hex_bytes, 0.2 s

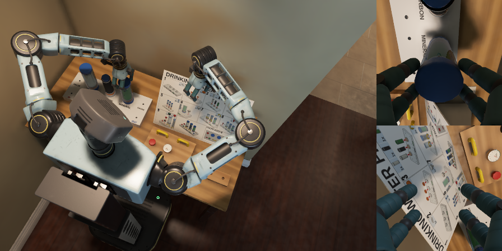R 114 1011 620, 0 100 1, -70 0 -71, 51, tips 19 -34 131, 19 33 131, -19 34 131, -19 -33 131. L -209 1129 724, 0 100 0, 37 0 93, 45, tips 19 30 131, 19 -31 131, -19 -31 131, -19 31 131. Base. Camera 1322, 7 91 42, 100 -8 0

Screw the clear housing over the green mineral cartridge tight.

80080080080080080089D8008008008008008008008008008008008008007FC80780380081CBFB7F382580180081C8008007D37F480082B7F4800800800
